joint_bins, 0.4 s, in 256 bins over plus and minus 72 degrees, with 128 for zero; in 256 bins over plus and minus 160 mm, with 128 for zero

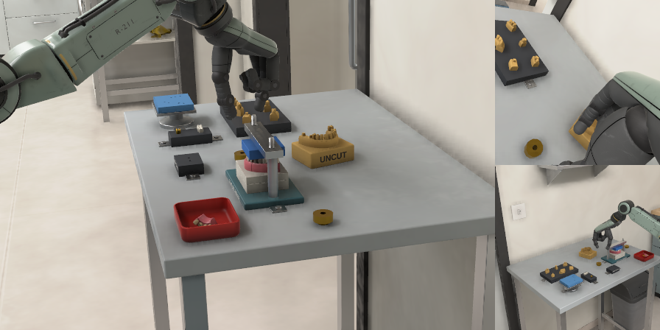R joints -8 33 83 5 -80 -9, 763 136 112, 0 -1 -100, 95 30 0, 24, tips 19 26 149, 20 87 150, 8 52 89, -13 48 79. Torso joints 677. Camera 297 -1141 495, 32 88 -34, 93 -36 -4

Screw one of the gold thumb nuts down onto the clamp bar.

126 127 113 133 143 119 53 128 128 128 128 128 128 128 128 128 128 128 128 128
